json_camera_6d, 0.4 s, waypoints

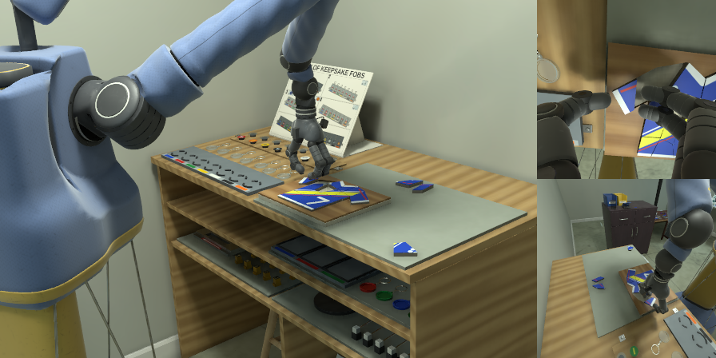R 118 -12 2030, 6 94 33, 63 22 -75, 39, tips 0 -33 159, 15 29 160, -15 29 161. Base. Camera 1579, -7 -94 -33
{"arm": {"position": [0.118, -0.012, 2.030], "rotation": [0.778, -0.248, 0.577, 0.626, 0.223, -0.748], "gripper": 0.039, "thumb": [0.000, -0.033, 0.159], "index": [0.015, 0.029, 0.160], "middle": [-0.015, 0.029, 0.161]}, "base": [0.000, 0.000, 0.000]}

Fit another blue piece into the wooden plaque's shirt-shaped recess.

{"arm": {"position": [0.138, -0.004, 1.979], "rotation": [0.987, -0.105, 0.124, 0.151, 0.317, -0.936], "gripper": 0.051, "thumb": [0.000, -0.038, 0.161], "index": [0.015, 0.036, 0.162], "middle": [-0.015, 0.036, 0.163]}, "base": [0.000, 0.000, 0.000]}
